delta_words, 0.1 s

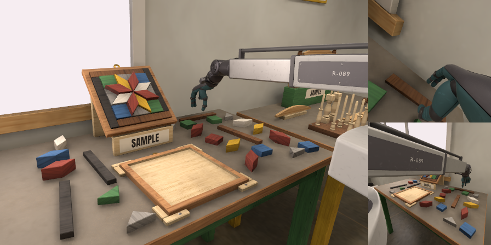R 86 376 1278, -1 100 0, -59 0 80, 55, tips 15 12 122, 24 82 123, 6 83 123, -8 31 78, -18 32 71. Base. Camera 1281, 2 34 94, 100 -5 0

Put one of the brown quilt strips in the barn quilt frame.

R down 9 away 1 tipaway 0 close 5t500503500i500496500m500496500r500500499l501500500 B500500500
